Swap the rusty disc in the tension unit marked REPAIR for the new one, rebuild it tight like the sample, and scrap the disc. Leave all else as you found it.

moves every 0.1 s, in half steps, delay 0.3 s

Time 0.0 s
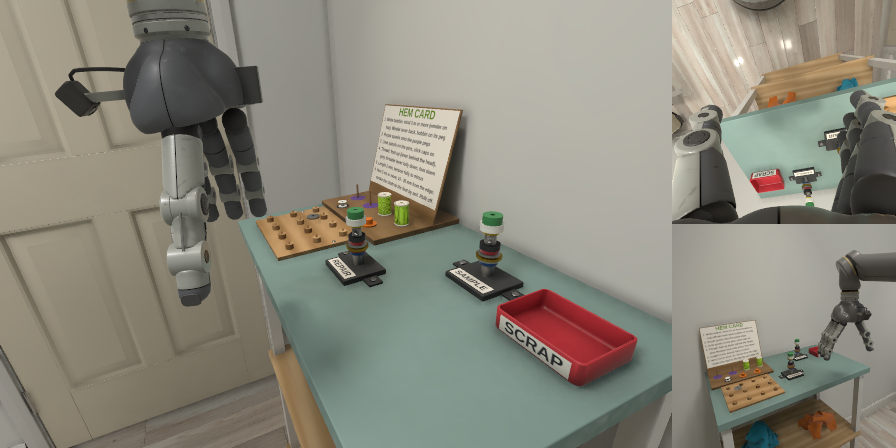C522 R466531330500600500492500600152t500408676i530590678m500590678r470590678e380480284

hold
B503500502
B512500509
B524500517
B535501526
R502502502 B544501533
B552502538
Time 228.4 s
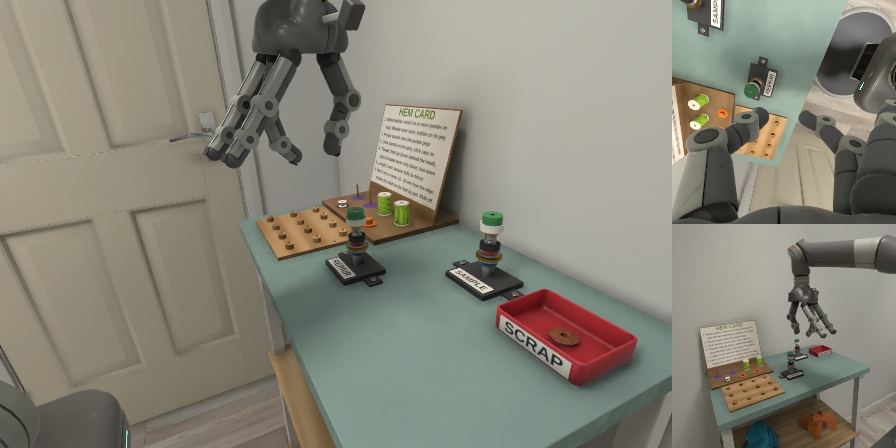C522 R490517366500600500419500441038t500468676i530621660m500530678r470622660e417469302

hold
hold
Ri500503497
hold
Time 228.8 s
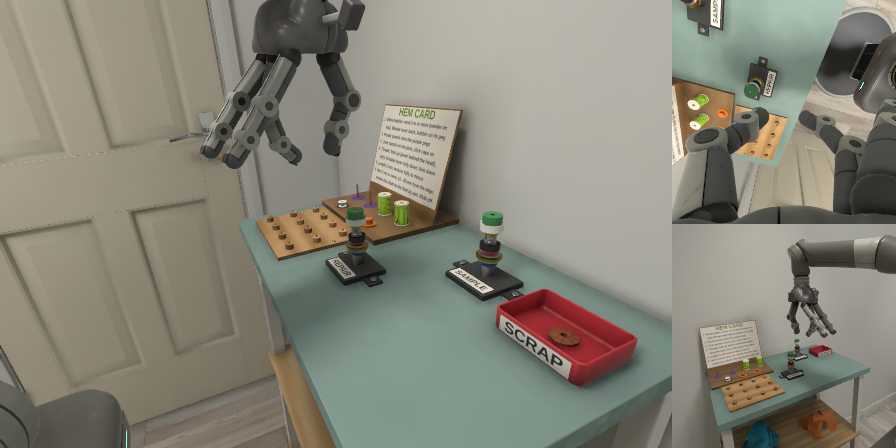C522 R490517366500600500419500441038t500468676i530620661m500530678r470625657e417469302

Ri500503497
Ri500506494
hold
hold
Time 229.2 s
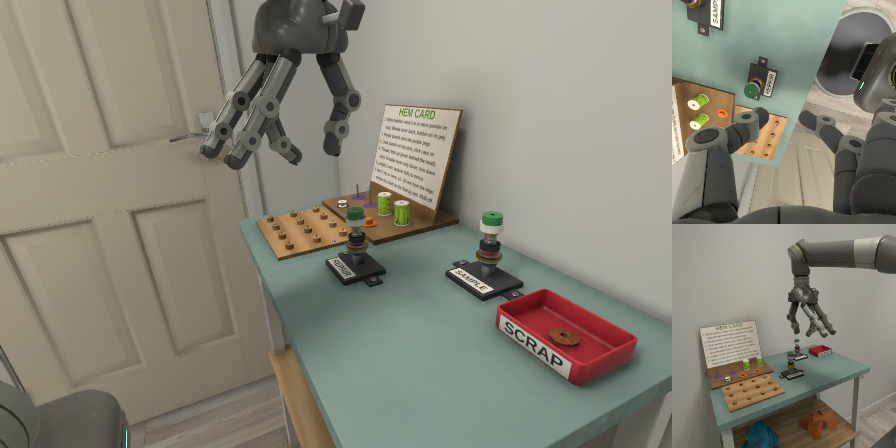C522 R490517366500600500419500441038t500468676i530618663m500530678r470625657e417469302

hold
hold
hold
hold
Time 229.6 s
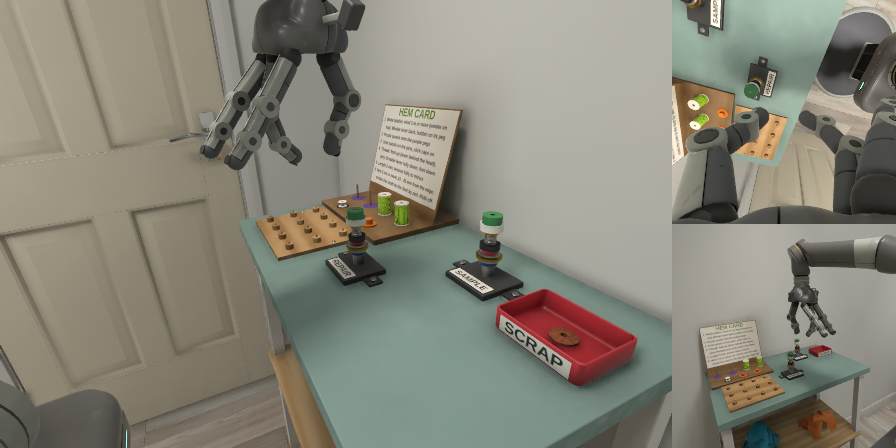C522 R490517366500600500419500441038t500468676i530618663m500530678r470625657e417469302

done
